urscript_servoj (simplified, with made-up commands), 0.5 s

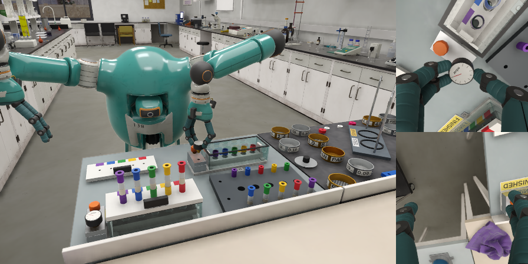R joints 117 76 -66 82 101 -107 -55, 553 -316 237, 1 0 -100, 0 100 0, 126, tips 0 -75 146, 12 74 147, -12 74 147. L joints 136 75 -102 123 -70 74 112, 414 171 120, -4 -2 -100, 74 67 -4, 29, tips 0 24 145, 12 -23 147, -12 -22 147. Torso joints 389. Camera 1217 45 527, -90 14 -41, 15 99 1
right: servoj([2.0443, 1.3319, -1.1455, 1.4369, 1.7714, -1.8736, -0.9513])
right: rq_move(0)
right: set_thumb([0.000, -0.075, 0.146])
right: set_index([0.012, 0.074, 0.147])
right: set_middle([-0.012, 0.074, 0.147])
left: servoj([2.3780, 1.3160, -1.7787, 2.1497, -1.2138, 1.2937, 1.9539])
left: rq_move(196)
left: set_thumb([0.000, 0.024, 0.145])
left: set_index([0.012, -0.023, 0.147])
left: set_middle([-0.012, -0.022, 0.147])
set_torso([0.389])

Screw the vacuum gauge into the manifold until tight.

left: servoj([2.3368, 1.2891, -1.7919, 2.1480, -1.2546, 1.2669, 1.9542])
left: rq_move(226)
left: set_thumb([0.000, 0.009, 0.140])
left: set_index([0.012, -0.011, 0.143])
left: set_middle([-0.012, -0.009, 0.143])
